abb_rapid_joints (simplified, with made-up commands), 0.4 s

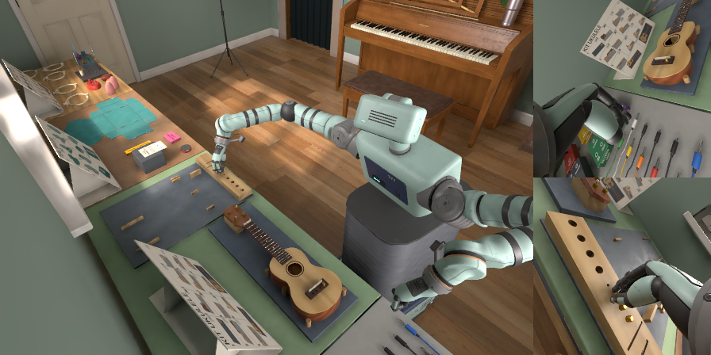R joints 26 88 -3 73 132 -73 -23, 551 -552 49, 0 0 -100, 88 47 0, 2, tips 13 33 105, 20 47 106, 5 48 106. L joints 61 131 -36 124 135 -51 17, 472 353 202, 0 0 -100, -94 35 0, 0, tips 18 -37 68, 15 -41 105, 5 -37 62. Torso joints 91. Base. Camera 920 565 1003, -35 -66 -66, -85 52 -7
T_ROB_R: MoveAbsJ [25.8,88.4,-2.9,73.2,131.8,-72.7,-23.4], v10, fine, tool0;
T_ROB_R: g_MoveTo 2.3;
T_ROB_R: Set_thumb [13.0,32.6,105.4];
T_ROB_R: Set_index [19.8,46.5,105.5];
T_ROB_R: Set_middle [5.3,48.4,105.9];
T_ROB_L: MoveAbsJ [60.5,130.7,-35.5,123.7,134.9,-50.5,16.9], v10, fine, tool0;
T_ROB_L: g_MoveTo 0.0;
T_ROB_L: Set_thumb [17.8,-37.4,67.7];
T_ROB_L: Set_index [14.8,-40.8,104.8];
T_ROB_L: Set_middle [5.3,-36.9,62.2];
Set_torso [91.3];
Set_base [0.0,0.0,0.0];

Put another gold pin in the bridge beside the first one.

T_ROB_R: MoveAbsJ [26.0,91.5,-1.7,74.6,134.3,-74.9,-20.8], v80, fine, tool0;
T_ROB_R: g_MoveTo 0.0;
T_ROB_R: Set_thumb [12.9,39.8,103.4];
T_ROB_R: Set_index [19.4,45.3,105.0];
T_ROB_R: Set_middle [5.6,43.4,104.0];
T_ROB_L: MoveAbsJ [60.6,130.7,-35.6,123.7,134.9,-50.5,16.8], v10, fine, tool0;
T_ROB_L: Set_thumb [18.6,-37.1,68.0];
T_ROB_L: Set_index [14.3,-40.9,105.1];
T_ROB_L: Set_middle [5.2,-36.9,62.1];
Set_base [0.1,0.0,0.0];
